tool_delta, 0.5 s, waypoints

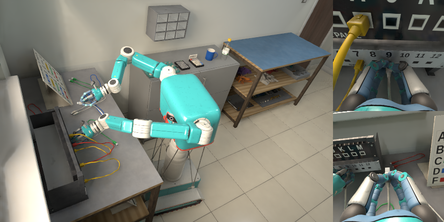R -372 985 1131, -83 35 -42, -6 71 70, 2, tips 0 -1 120, 6 0 123, 0 14 122, -16 0 122. L -376 1084 898, -80 40 -45, -59 -67 45, 4, tips 0 3 121, 6 0 123, 0 -15 121, -16 0 122. Base. Camera 1164, 10 66 75, 99 -14 0

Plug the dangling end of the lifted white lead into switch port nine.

R500501502500500500498t500513491i474500480m500475483r527500482 L503501516500500500496t500477481i466500466m500532473r533500474 B500500500
